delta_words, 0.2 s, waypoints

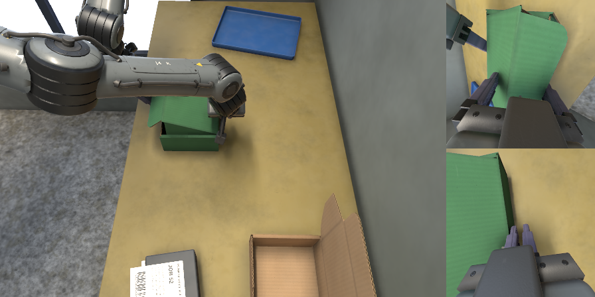R 8 734 557, 0 89 46, 100 0 2, 13. L -162 698 591, 56 83 0, -83 56 0, 91. Base. Camera 800, 0 86 51, 100 0 0

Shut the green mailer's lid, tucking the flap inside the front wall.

R left 2 down 1 away 1 tipaway 0 open 1 L right 19 up 9 ccw 1 tipleft 4 close 1 B500500500
